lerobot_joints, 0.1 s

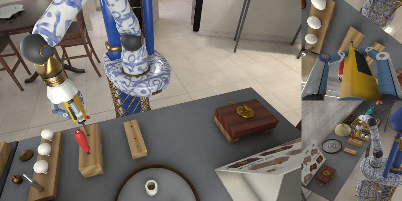R joints 40 23 -15 97 8 64 -135, 349 -350 198, 0 5 -100, 22 97 5, 34, tips 0 -17 145, 25 14 145, -25 14 145. Torso joints 517. Base. Camera 868 -291 649, -67 30 -68, 46 89 -5
{"j1.pos": 39.9, "j2.pos": 23.1, "j3.pos": -14.8, "j4.pos": 96.5, "j5.pos": 8.3, "j6.pos": 63.6, "j7.pos": -135.0, "grip.pos": 24, "thumb_x.pos": 0.0, "thumb_y.pos": -17.2, "thumb_z.pos": 144.7, "index_x.pos": 25.4, "index_y.pos": 14.3, "index_z.pos": 145.5, "middle_x.pos": -25.5, "middle_y.pos": 13.7, "middle_z.pos": 144.8, "t1.pos": 516.9, "forward.pos": 0.0, "left.pos": 0.0, "turn_left.pos": 0.0}

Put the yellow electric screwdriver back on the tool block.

{"j1.pos": 39.9, "j2.pos": 23.2, "j3.pos": -14.7, "j4.pos": 97.2, "j5.pos": 8.4, "j6.pos": 62.8, "j7.pos": -135.1, "grip.pos": 14, "thumb_x.pos": 1.0, "thumb_y.pos": 3.0, "thumb_z.pos": 133.6, "index_x.pos": -15.7, "index_y.pos": -3.5, "index_z.pos": 116.6, "middle_x.pos": 12.7, "middle_y.pos": -2.6, "middle_z.pos": 119.7, "t1.pos": 517.0, "forward.pos": -0.1, "left.pos": 0.1, "turn_left.pos": 0.0}
